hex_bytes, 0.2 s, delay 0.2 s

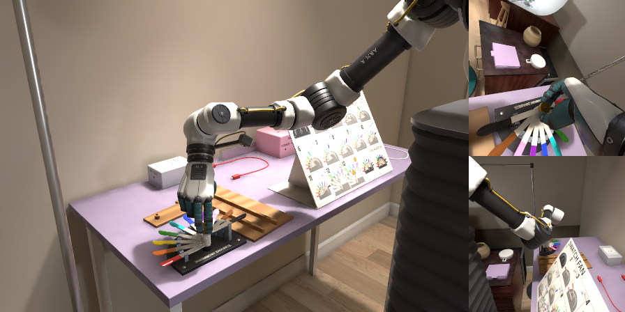R -69 436 753, 0 100 1, -6 1 -100, 19, tips 14 30 124, 24 63 126, 6 63 125, -10 42 57, -22 42 51. Base. Camera 508, 0 34 94, 100 1 0

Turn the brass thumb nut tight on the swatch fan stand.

80580B7FE80D7FCC07F6A800800800800800800800800800800800800800800800800800800
